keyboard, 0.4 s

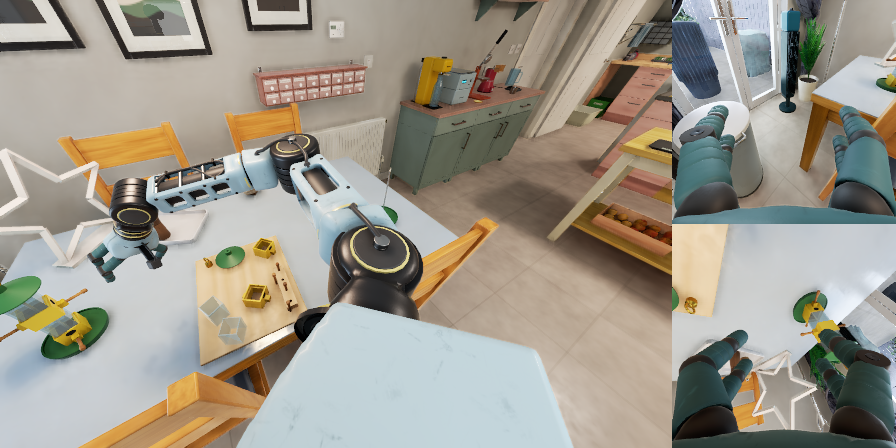R -491 431 334, -57 82 2, -48 -31 -82, 74, tips 19 -45 131, 19 45 131, -19 45 131, -19 -45 131. L -529 517 -391, -91 26 33, 34 0 94, 112, tips 19 66 131, 19 -66 131, -19 -66 131, -19 66 131. Base. Head -75 43. Camera 688, 0 68 74, 100 0 0

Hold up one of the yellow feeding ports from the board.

R> d19 f26 w44 i19 q15 l10
